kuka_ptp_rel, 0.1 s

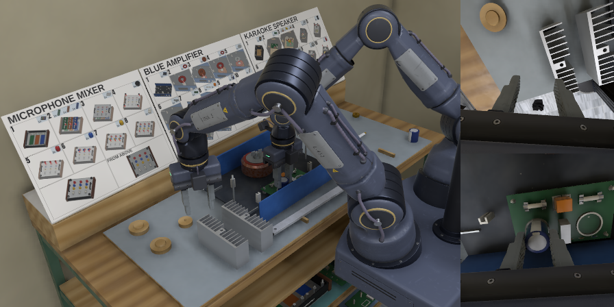R joints -43 57 -11 89 -10 46 46, 434 73 916, 0 0 -100, -5 -100 0, 31. L joints 37 18 20 101 -29 59 -30, 410 392 1013, 0 0 -100, -44 -90 0, 46. Torso joints 564. Base. Camera -377 949 1730, 65 -55 -51, -67 -74 -6

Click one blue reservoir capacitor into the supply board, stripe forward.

R: PTP_REL {A1 0.05, A2 0.14, A3 0.01, A4 -0.12, A5 0.01, A6 -0.01, A7 -0.02}
R: GRIP(0.0)
L: PTP_REL {A1 -0.02, A2 0.04, A3 0.00, A4 -0.08, A5 0.00, A6 0.06, A7 -0.01}
